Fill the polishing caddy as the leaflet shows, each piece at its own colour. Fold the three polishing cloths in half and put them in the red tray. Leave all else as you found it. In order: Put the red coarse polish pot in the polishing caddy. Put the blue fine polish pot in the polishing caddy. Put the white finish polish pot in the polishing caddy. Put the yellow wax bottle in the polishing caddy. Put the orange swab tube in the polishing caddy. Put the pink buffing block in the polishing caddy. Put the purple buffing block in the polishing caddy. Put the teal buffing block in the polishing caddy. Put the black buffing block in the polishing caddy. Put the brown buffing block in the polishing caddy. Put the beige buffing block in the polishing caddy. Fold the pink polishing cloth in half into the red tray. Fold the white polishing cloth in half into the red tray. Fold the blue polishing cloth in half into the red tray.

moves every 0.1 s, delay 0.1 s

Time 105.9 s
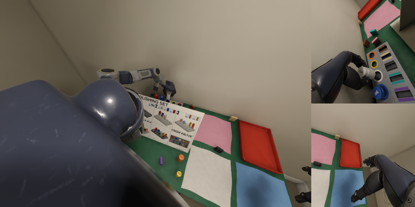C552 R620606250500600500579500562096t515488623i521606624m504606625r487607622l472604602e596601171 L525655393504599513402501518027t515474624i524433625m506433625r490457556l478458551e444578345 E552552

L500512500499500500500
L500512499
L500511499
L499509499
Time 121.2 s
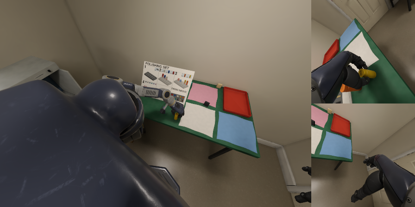C552 R620606250500600500579500562096t515488623i521606624m504606625r487607622l472604602e596601171 L539670354505599513407500538021t515473625i524438626m506438626r490460566l478461559e446586343 E552552

Lm500504498l501499497
Lr500500497
Lr500500497l500500498
Ll500500498
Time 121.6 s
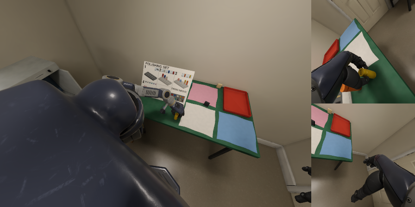C552 R620606250500600500579500562096t515488623i521606624m504606625r487607622l472604602e596601171 L539670354505599513407500538019t514472624i525438626m506438625r490460562l479460556e446586343 E552552

Lr500500497l500500498
hold
Lr500499497l500499498
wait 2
Lr499499498l500499498
L500498500
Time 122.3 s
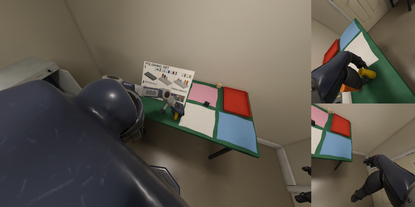C552 R620606250500600500579500562096t515488623i521606624m504606625r487607622l472604602e596601171 L539670354505599513407500538019t514472624i525438626m506438625r490459558l479459553e446586343 E552552

L500496500
L499495499t502488497r500498499
L499494499
L499493499
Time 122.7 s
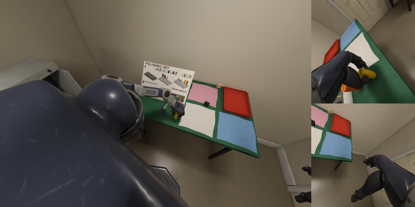C552 R620606250500600500579500562096t515488623i521606624m504606625r487607622l472604602e596601171 L539669354505599513407500538019t514472624i525438626m506438625r490457556l478458551e445585343 E552552

L499491499
L499489499
L499487500
L499486502
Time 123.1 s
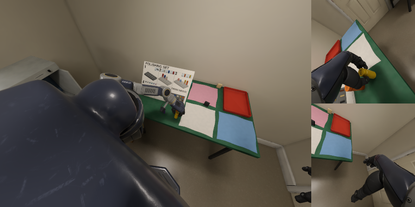C552 R620606250500600500579500562096t515488623i521606624m504606625r487607622l472604602e596601171 L539664355505599513407500538019t515472624i525438626m506438625r490457556l478458551e444582344 E552552

L499485503
L498485503e498491502
L497485504e497489502
L497483504e498490502
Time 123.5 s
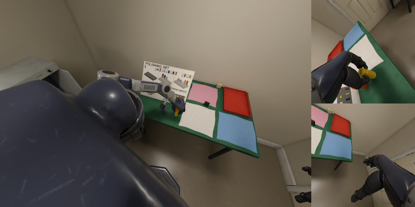C552 R620606250500600500579500562096t515488623i521606624m504606625r487607622l472604602e596601171 L538658356505599513407500538019t515472624i525438626m506438625r490457556l478458551e443578345 E552552

L497481504e496490501
L497480504e496490501
L497479505e497489501
L497477505e497488501
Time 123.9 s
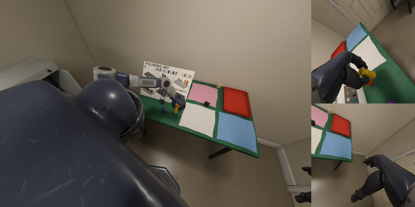C552 R620606250500600500579500562096t515488623i521606624m504606625r487607622l472604602e596601171 L537650358505599513407500537019t515472624i525438626m506438625r490457556l478458551e441575345 E552552

L497476506e496486501
L497475506e497487501
L496473506e496487500
L496472506e497488500
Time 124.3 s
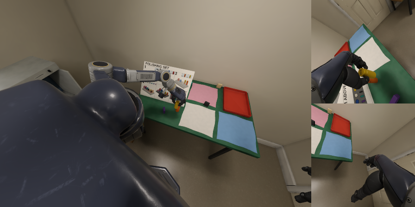C552 R620607250500600500579500562096t515488623i521606624m504606625r487607622l472604602e596601171 L536638362505599513407500537019t515472624i525438626m506438625r490457556l478458551e439568345 E552552

L496472507e497487500
L496472507e497485500
L496472507e498486500
L497471507e499489500
